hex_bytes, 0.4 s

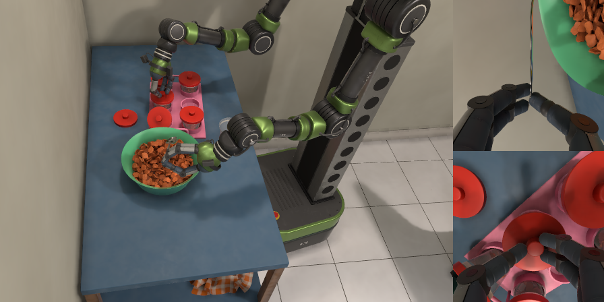R -135 970 1119, 0 100 0, 49 0 87, 14, tips 0 -10 144, 12 22 146, -12 21 146. L -73 880 725, -98 18 -7, 20 91 -37, 0, tips 0 9 144, 12 -5 146, -12 -6 146. Base. Camera 1839, 8 75 66, 99 -11 0

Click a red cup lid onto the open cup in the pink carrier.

800800800800800800ADB80073680A800875800800859802800800800800800800FFF800800800800800800800800800800800800
